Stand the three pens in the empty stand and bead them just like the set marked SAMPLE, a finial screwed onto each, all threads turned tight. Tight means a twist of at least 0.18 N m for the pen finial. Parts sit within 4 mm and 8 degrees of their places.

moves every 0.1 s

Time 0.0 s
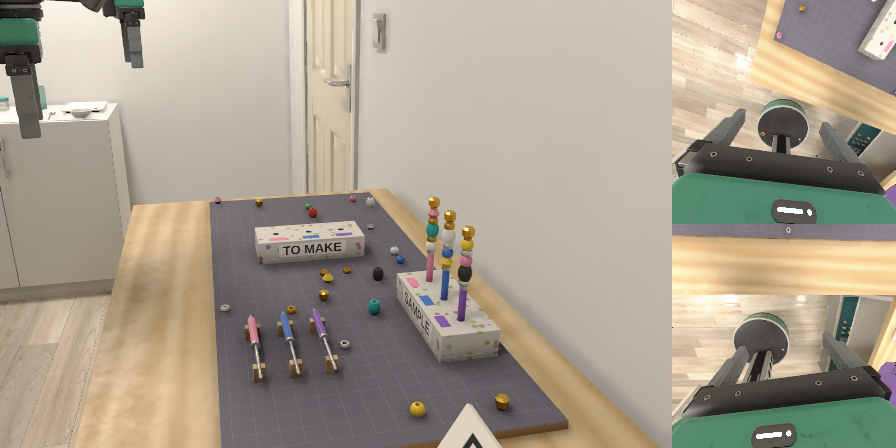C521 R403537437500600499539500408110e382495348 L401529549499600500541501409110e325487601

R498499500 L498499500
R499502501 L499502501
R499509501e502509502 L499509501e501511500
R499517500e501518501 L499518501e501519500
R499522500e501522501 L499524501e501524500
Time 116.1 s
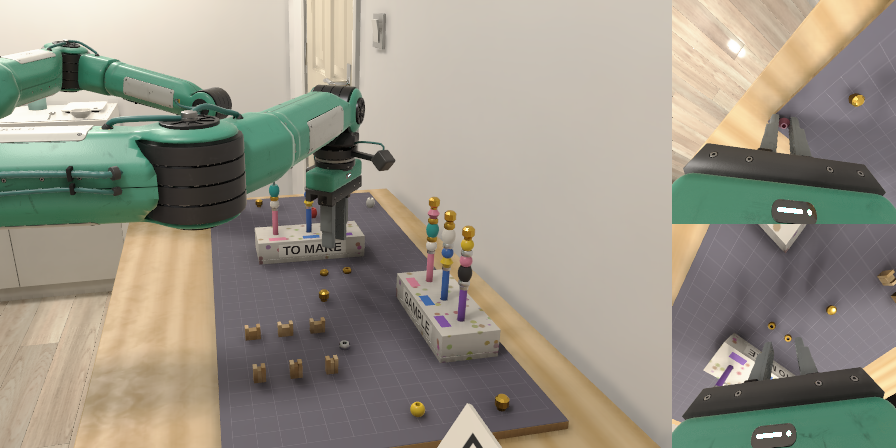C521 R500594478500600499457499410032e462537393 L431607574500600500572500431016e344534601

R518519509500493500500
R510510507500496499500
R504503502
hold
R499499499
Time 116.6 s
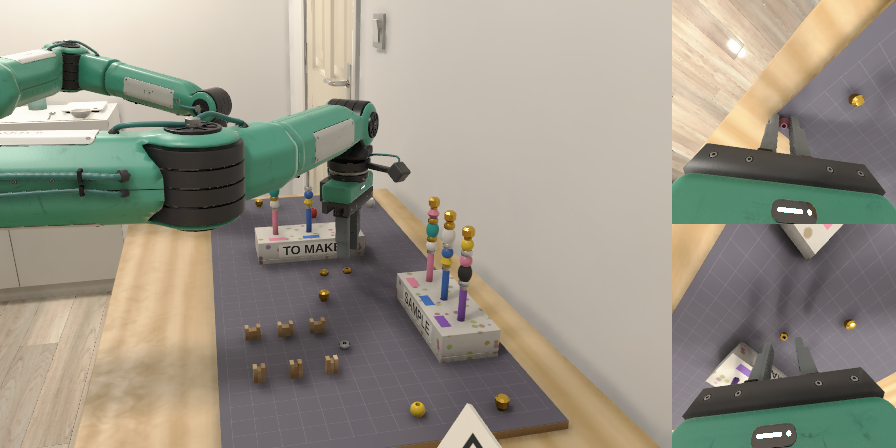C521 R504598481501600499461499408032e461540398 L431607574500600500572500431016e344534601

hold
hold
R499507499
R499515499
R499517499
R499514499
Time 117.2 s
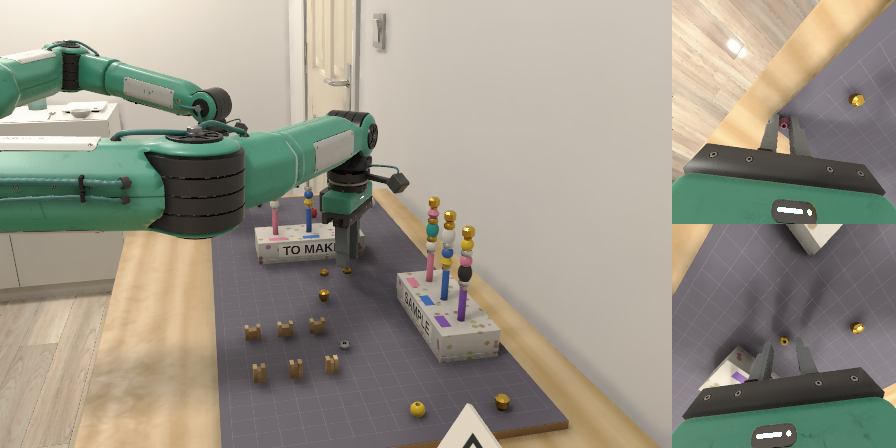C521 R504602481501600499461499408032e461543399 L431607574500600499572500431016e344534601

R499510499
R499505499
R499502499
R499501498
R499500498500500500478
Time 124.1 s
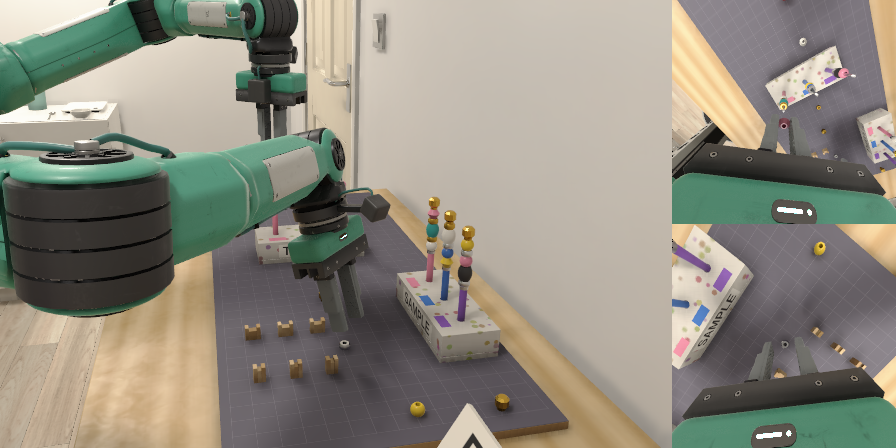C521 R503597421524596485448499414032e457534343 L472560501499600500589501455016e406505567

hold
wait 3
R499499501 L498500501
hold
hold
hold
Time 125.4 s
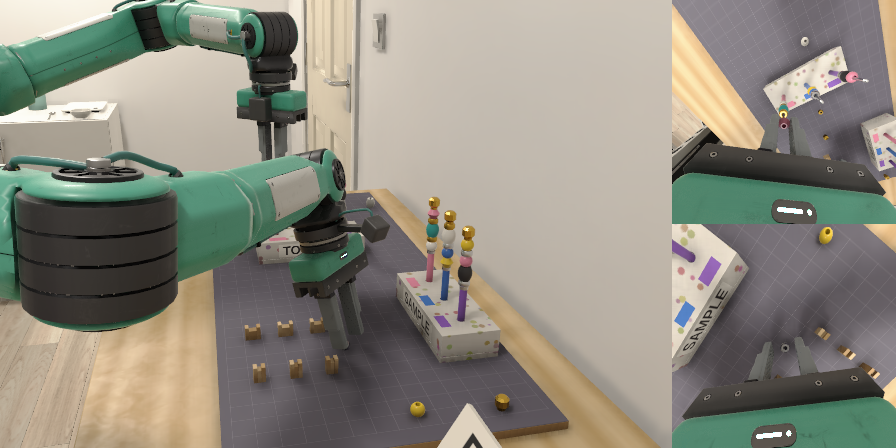C521 R503604421524596485448499414032e457537344 L472568501500600500590500456016e407508568

R499505500 L499513500
R499503500 L499509500
R499502500 L499505500
L499502499
hold
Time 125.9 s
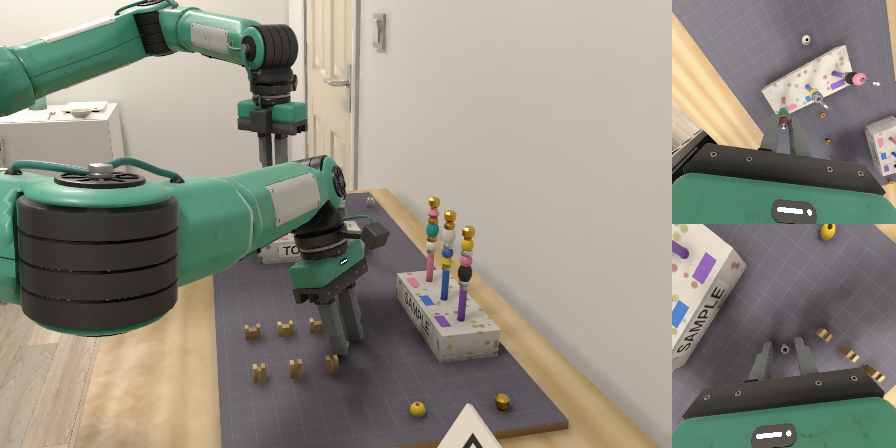C521 R503606421524596485448499414032e457538344 L472572501500600500590500456016e407511569

R499499500500501500478
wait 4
R499499500500500500496
hold
hold
L499499500500500500516
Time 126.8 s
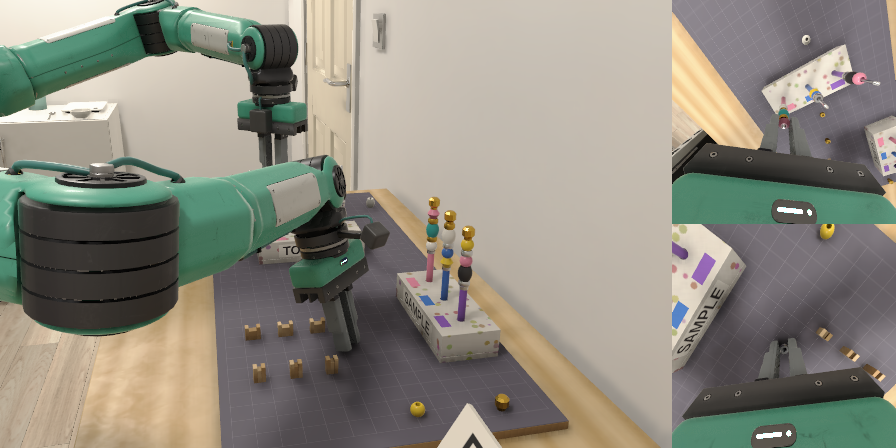C521 R503606421523596484447499415013e457538344 L472572501500600500590500456016e408511568

hold
hold
hold
R499494500
R499486501500499500500
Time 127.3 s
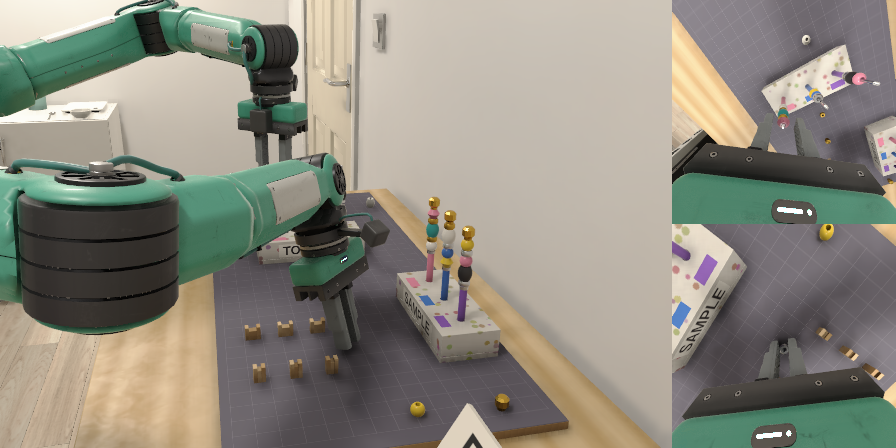C521 R503605421523596484448499415013e457538344 L472572501500600500590500456032e408511568

R499478510500496500500 L500497504
R499471525500491500500 L503491510501501500500e498496500
R499469538500486499500 L510490520502502499500e497496501
R499472544500484500500 L519495532503504498500e497501503
R499475547500483500500 L524503539503505498500e499506503
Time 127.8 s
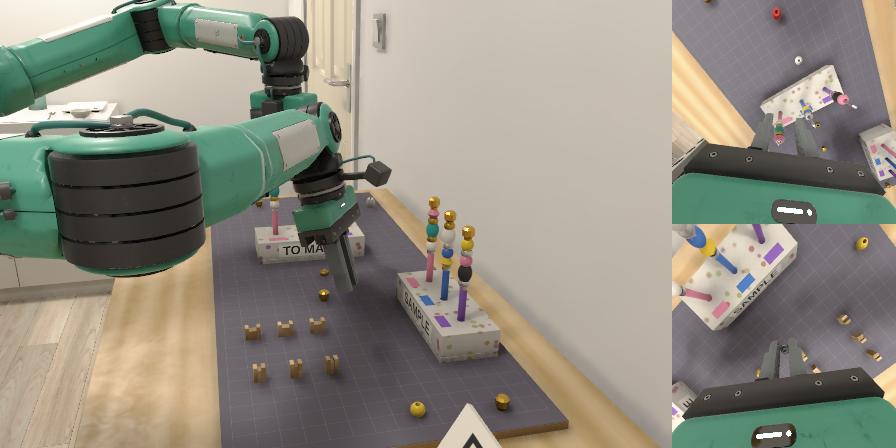C521 R503592436526596489464499407013e460531354 L477569509501600503588500453032e406510570

R499477548500483500500 L527511542504505498500e501508502
R499477548501483499500 L528516542505505497500
R499476548501483499500 L528518541505505497500
R499477548500483500500 L527520540504505497500
R499477547500483500500 L527520539504505497500
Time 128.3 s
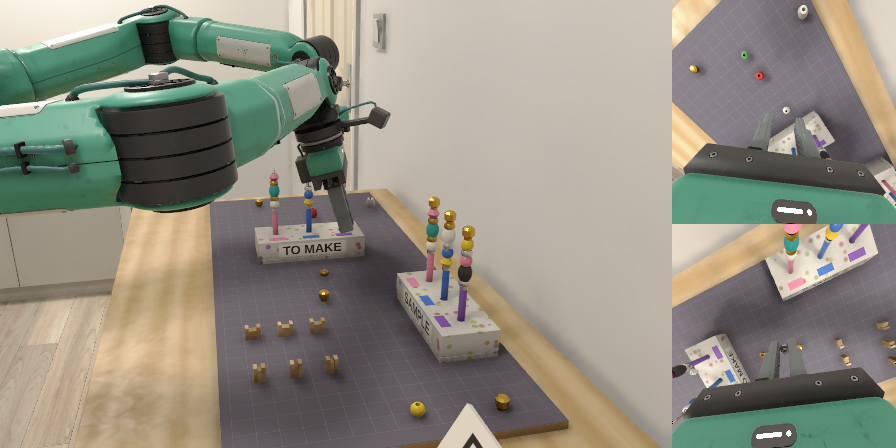C521 R504579464528596498498499400013e462526374 L493579534506599510583501444032e407515571

R498476547501483500500 L528520540505506496500
R498477547501483499500 L528520539505506496500
R499477547501483499500 L528520539504505496500
R499477547500483500500 L528520539504505496500
R498477546500483500500 L528519539505505496500
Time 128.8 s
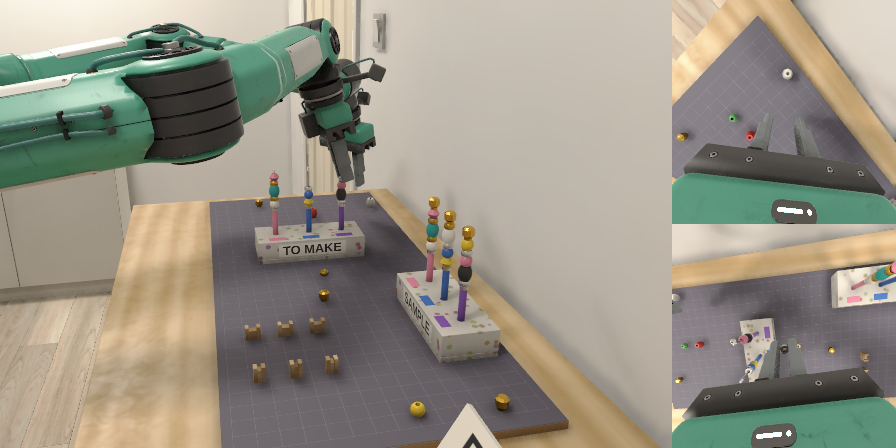C521 R504566491526596507530499405013e460521396 L509591556513598517577501436032e410523569

R498477547501483499500 L528519538505506496500
R499480539501486499500 L524516532504505497500
R498485529500490499500 L518512523502503497500
R498490516500495499500 L511506513501502498500
R499495505501498500500 L504501504501501499500
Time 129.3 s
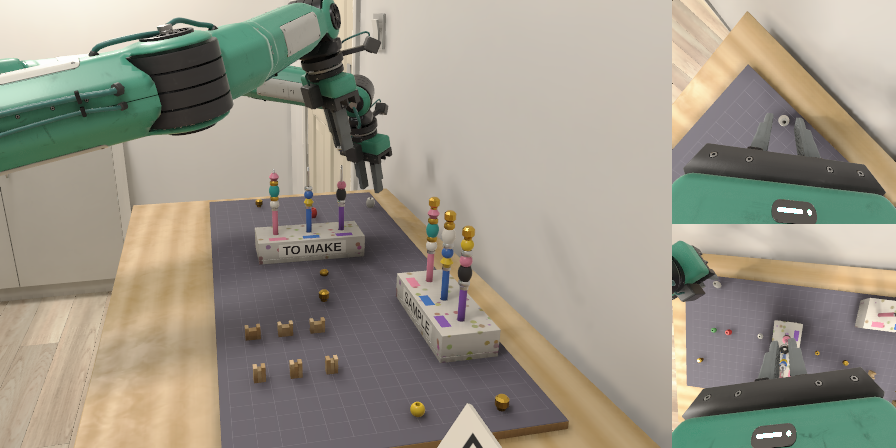C521 R503559508525596512548499412013e455518414 L519598570517596520572501431032e416531564

hold
hold
hold
hold
hold
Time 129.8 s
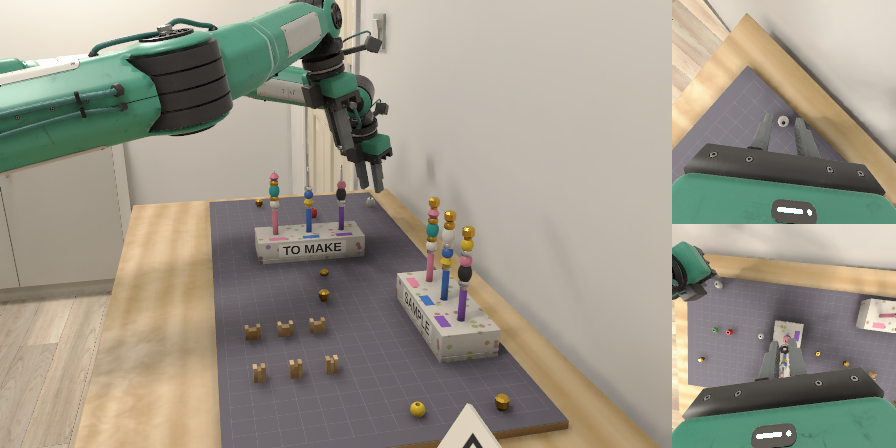C521 R503559508525596513548499412013e455518414 L519598570518596520572501431032e416531564

L499498498
hold
R499499498
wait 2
R498505498 L499506498
R498511498 L499514498
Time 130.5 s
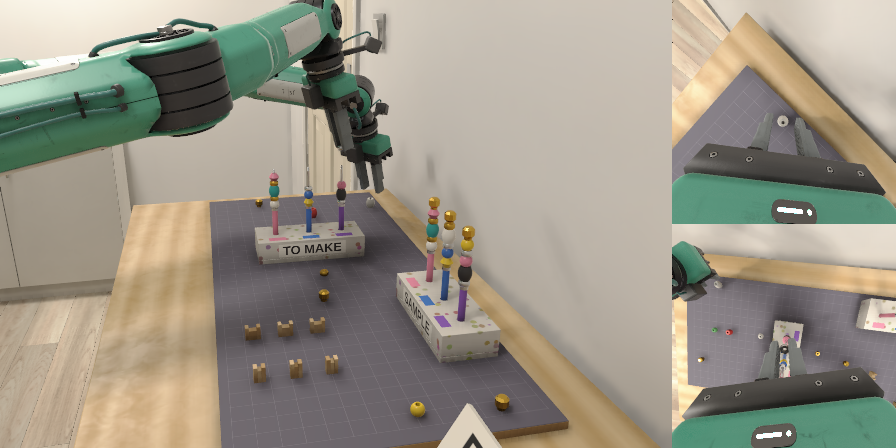C521 R503559507525596513548499412013e455519414 L519599570518596520572501431032e416531564

R499515498 L499517498
R500516499 L499514499
R499518499 L499509499
R498519498 L499505499
R499515498 L499502499
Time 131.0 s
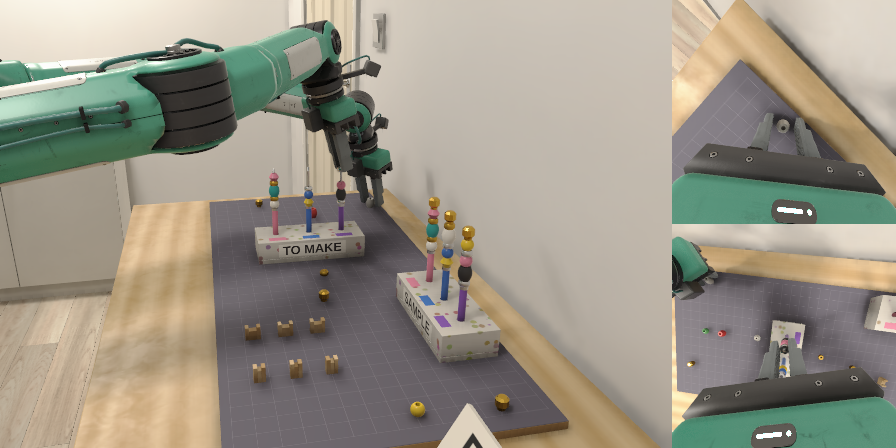C521 R503568507524596513548499412013e456524413 L519606570518596520572501431032e417535563

R499509499 L499501499500500500482
R498505499
R498503499
hold
hold
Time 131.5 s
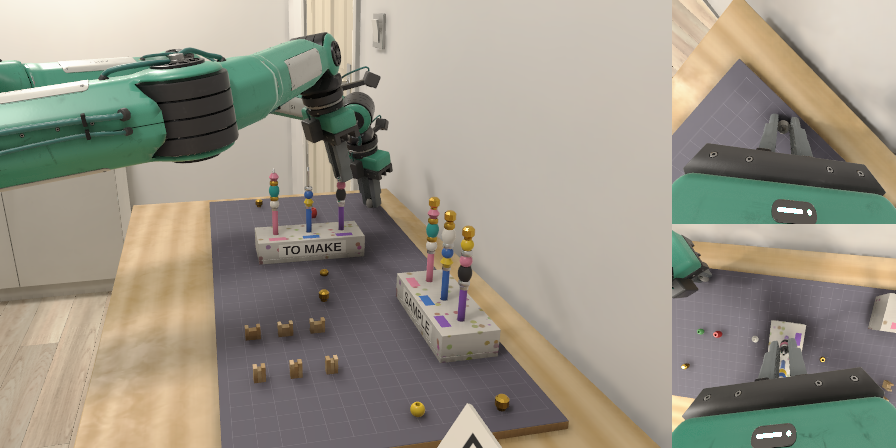C521 R503573507525596513548499412013e457526413 L519607570518596520572501431018e417535563

L499499499501500500495
hold
hold
R499499499500500500519
hold
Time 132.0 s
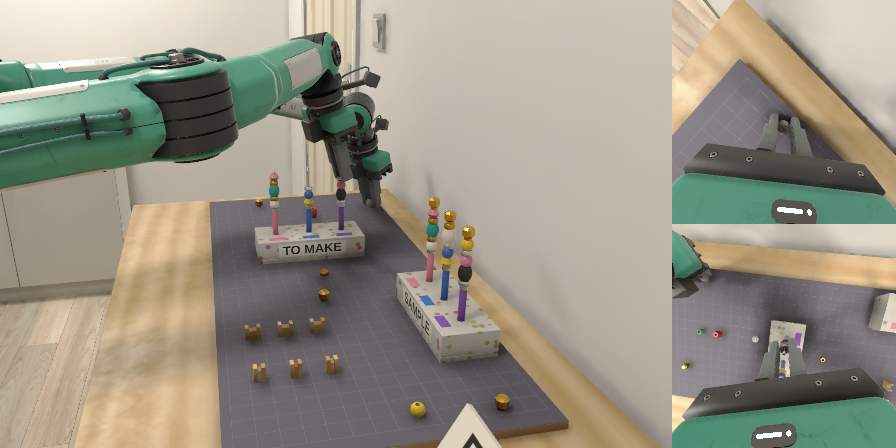C521 R503573507525596513548499412017e456526413 L519607570518596521572502431018e417535563

hold
hold
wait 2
R498498498 L498498498
R493493494 L498490497
R487487488500501500500 L497481495
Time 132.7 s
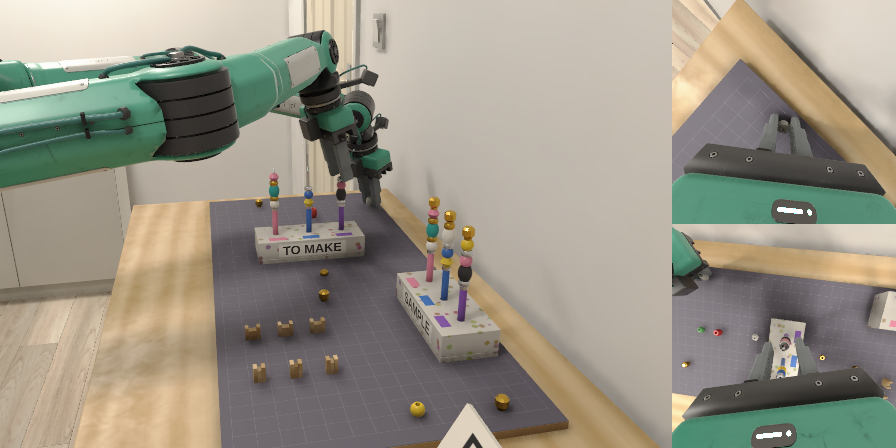C521 R501571506525596513548499412032e457525412 L519605570518596521572502431018e417535563

R481483475500502499500 L491471484500499500500e497481502
R478484462500503500500 L485466472500498500500e494478505
R481488453500503500500 L481466463500497500500e493478505
R487495450500503500500 L480471459500497500500
R495502448500504501500 L480473459500497500500
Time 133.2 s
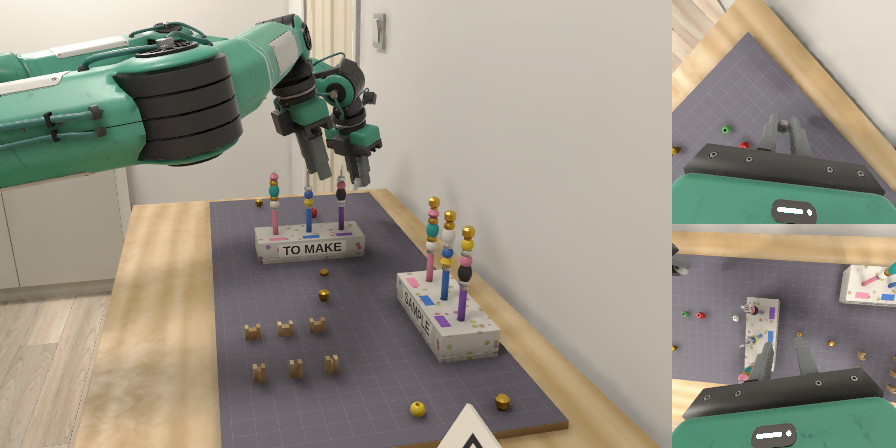C521 R493566485526596512543499410032e461520390 L511589553518596522575501434018e412523567

R501507447499504501500 L479474458499497500500
R507510447499503500500 L479473458
R510512448500503500500 L479473458500498501500
R512514450500504501500 L479473458500497501500
R514514451500504501500 L479474458500497500500
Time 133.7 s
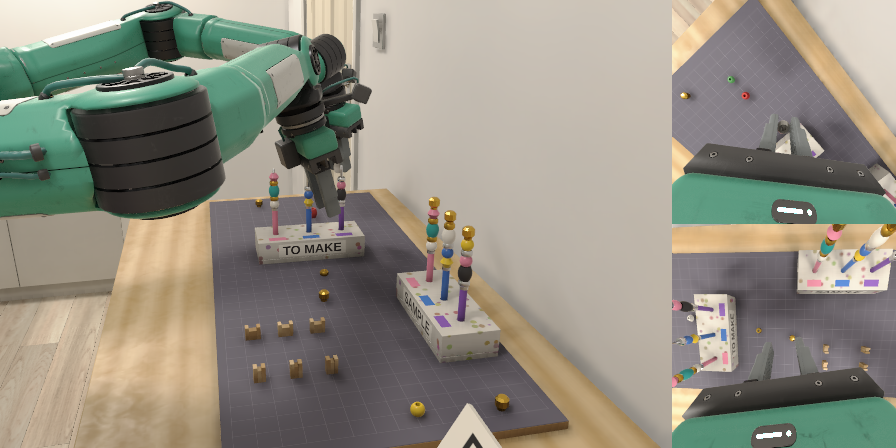C521 R498573458526596510537499407032e461524364 L500575531517596522578501438018e410513566

R515514452500504500500 L479475459500497500500
R516515451499504500500 L479474458499497500500e505482486
R517516452499503500500 L479474458499497501500
R518516453500503500500 L480474461500498501500
R517516453500504500500 L484480469500498500500
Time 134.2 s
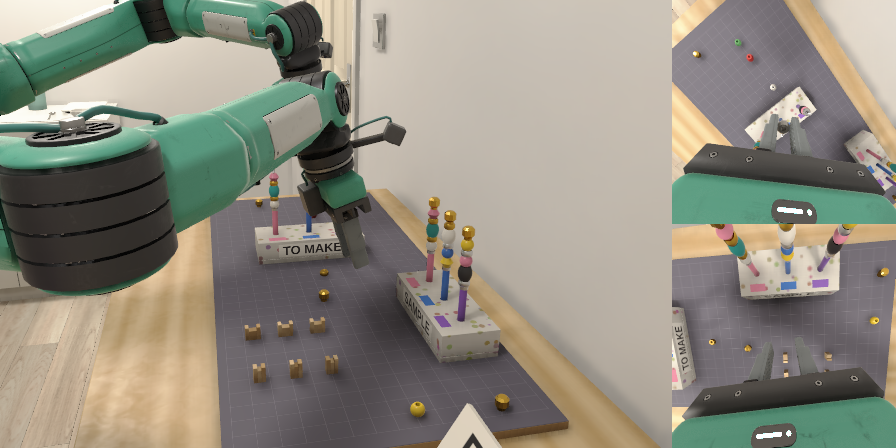C521 R507581432526596508531499405032e457530344 L490562509515596523581501442018e412504560

R516516453500504500500e488508470 L489487479
R517516453500503499500e487507471 L493493490
R517515454500503499500e487507474 L497497497
R517516453499504500500
R517515454500504500500
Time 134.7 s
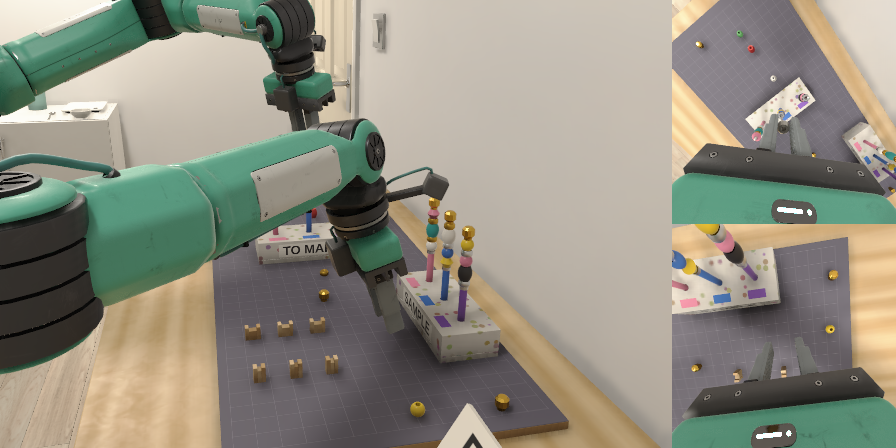C521 R516590406527596506525499403032e449534328 L488559505515596523582501443018e412502558

R516515453500503500500
R516514455500503500500
R513511464499503500500
R508508476499502499500
R504503489
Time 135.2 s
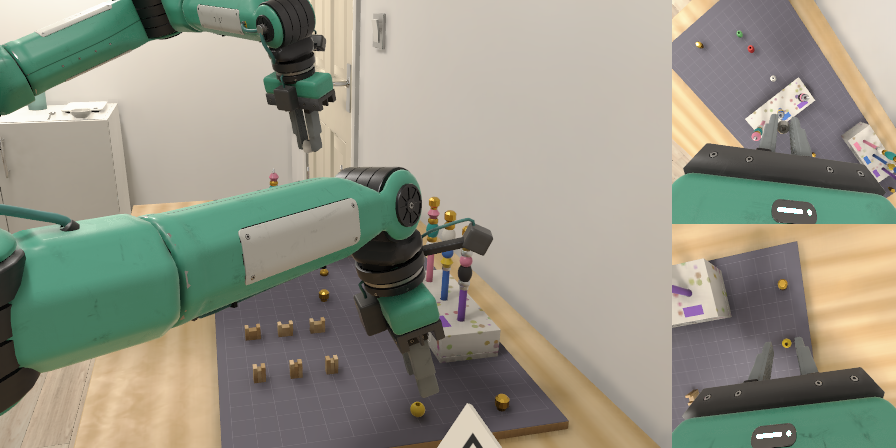C521 R523597388527596505520499402032e443538319 L488559505515596523582501442018e412502558

hold
hold
hold
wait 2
R498498502 L499499502
hold
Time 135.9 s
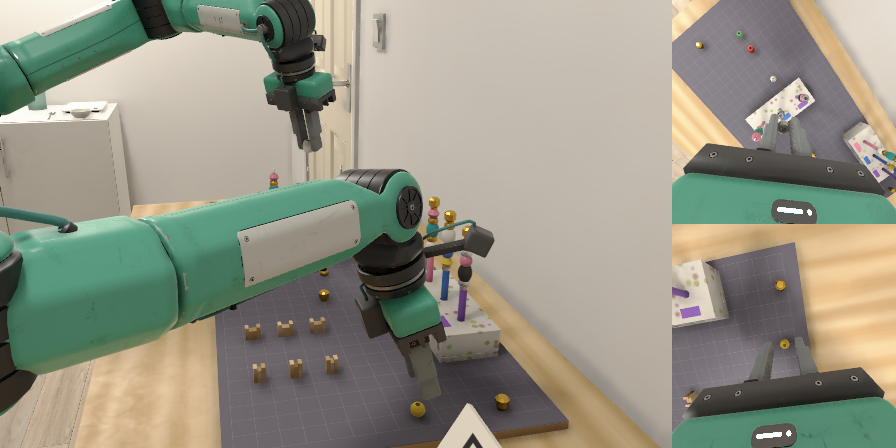C521 R523597388528596505520499402032e443538318 L488559506515596523582501442018e412502558

hold
L498500501
hold
R499500501 L499500500
R499507501 L499505500
R499515500500500501500 L498511501
